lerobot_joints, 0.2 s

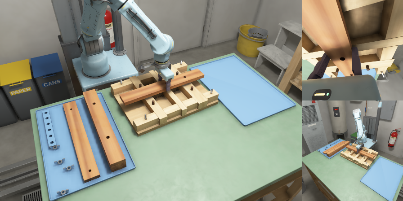R joints -4 27 36 115 -36 52 -55, 438 226 89, 1 0 -100, -100 -6 -1, 57. Torso joints 488. Base. Camera 1234 -187 821, -66 30 -69, 41 91 0
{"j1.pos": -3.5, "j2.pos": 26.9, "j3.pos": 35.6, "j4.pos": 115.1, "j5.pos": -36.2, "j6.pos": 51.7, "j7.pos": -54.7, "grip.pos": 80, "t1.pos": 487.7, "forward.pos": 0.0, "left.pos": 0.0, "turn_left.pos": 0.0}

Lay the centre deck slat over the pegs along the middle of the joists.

{"j1.pos": -3.9, "j2.pos": 27.4, "j3.pos": 35.2, "j4.pos": 115.5, "j5.pos": -36.5, "j6.pos": 50.7, "j7.pos": -53.9, "grip.pos": 66, "t1.pos": 487.7, "forward.pos": 0.0, "left.pos": 0.1, "turn_left.pos": 0.0}
